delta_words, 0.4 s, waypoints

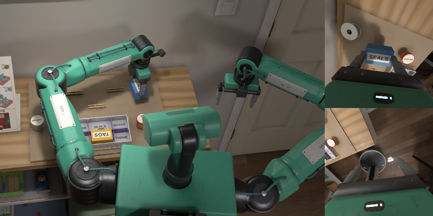R 381 1266 1065, 0 100 0, 100 0 -3, 110. L 49 1456 1284, -1 100 -1, 34 0 -94, 79. Base. Camera 1570, 8 78 62, 100 -10 0

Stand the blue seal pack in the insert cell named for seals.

R away 1 tipaway 0 L left 45 up 2 near 48 ccw 26 close 2 B500500500
